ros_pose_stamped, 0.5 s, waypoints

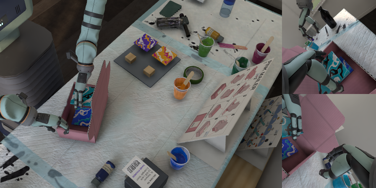R 483 -234 162, 19 9 -98, 89 41 21, 34, tips 13 16 105, 18 62 105, 3 62 105. L 439 -43 108, 0 1 -100, -35 94 1, 81, tips 13 5 104, 20 -108 94, 3 -92 105. Base. Camera 928 -532 1089, -24 52 -82, 88 48 5
right_pose: {position: {x: 0.4829, y: -0.2343, z: 0.1622}, orientation: {x: 0.536, y: 0.838, z: 0.088, w: 0.056}}
right_gripper: {position: 0.0340}
right_thumb: {thumb_x: 0.0129, thumb_y: 0.0157, thumb_z: 0.1047}
right_index: {index_x: 0.0179, index_y: 0.0625, index_z: 0.1052}
right_middle: {middle_x: 0.0034, middle_y: 0.0623, middle_z: 0.1052}
left_pose: {position: {x: 0.4390, y: -0.0428, z: 0.1082}, orientation: {x: 0.180, y: -0.984, z: -0.005, w: 0.001}}
left_gripper: {position: 0.0806}
left_thumb: {thumb_x: 0.0127, thumb_y: 0.0053, thumb_z: 0.1037}
left_index: {index_x: 0.0204, index_y: -0.1075, index_z: 0.0943}
left_middle: {middle_x: 0.0030, middle_y: -0.0916, middle_z: 0.1055}
base: {forward: 0.0000, left: 0.0000, turn_left: 0.000}

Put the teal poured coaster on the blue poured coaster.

right_pose: {position: {x: 0.4827, y: -0.2339, z: 0.1624}, orientation: {x: 0.536, y: 0.838, z: 0.088, w: 0.056}}
right_gripper: {position: 0.0336}
right_thumb: {thumb_x: 0.0129, thumb_y: 0.0160, thumb_z: 0.1046}
right_index: {index_x: 0.0178, index_y: 0.0623, index_z: 0.1052}
right_middle: {middle_x: 0.0041, middle_y: 0.0622, middle_z: 0.1046}
left_pose: {position: {x: 0.4525, y: -0.0702, z: 0.1098}, orientation: {x: 0.175, y: -0.985, z: -0.002, w: -0.002}}
left_gripper: {position: 0.0769}
left_thumb: {thumb_x: 0.0122, thumb_y: -0.0006, thumb_z: 0.1049}
left_index: {index_x: 0.0205, index_y: -0.1077, index_z: 0.0944}
left_middle: {middle_x: 0.0033, middle_y: -0.0847, middle_z: 0.1068}
base: {forward: 0.0000, left: 0.0001, turn_left: 0.000}
